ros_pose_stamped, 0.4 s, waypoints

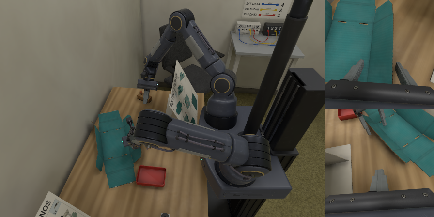R 443 -322 114, 16 60 -78, 97 -25 0, 0. L 496 -102 35, 18 -55 -81, -95 -30 0, 75. Base. Camera 349 606 904, 0 -74 -67, -100 1 0
right_pose: {position: {x: 0.4427, y: -0.3224, z: 0.1142}, orientation: {x: -0.745, y: -0.579, z: -0.261, w: 0.201}}
right_gripper: {position: 0.0000}
left_pose: {position: {x: 0.4964, y: -0.1016, z: 0.0349}, orientation: {x: 0.768, y: -0.563, z: 0.247, w: 0.179}}
left_gripper: {position: 0.0752}
base: {forward: 0.0000, left: 0.0000, turn_left: 0.000}

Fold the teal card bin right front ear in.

right_pose: {position: {x: 0.4424, y: -0.3223, z: 0.1143}, orientation: {x: -0.745, y: -0.579, z: -0.262, w: 0.201}}
left_pose: {position: {x: 0.5079, y: -0.0979, z: 0.0411}, orientation: {x: 0.768, y: -0.563, z: 0.246, w: 0.179}}
left_gripper: {position: 0.0137}
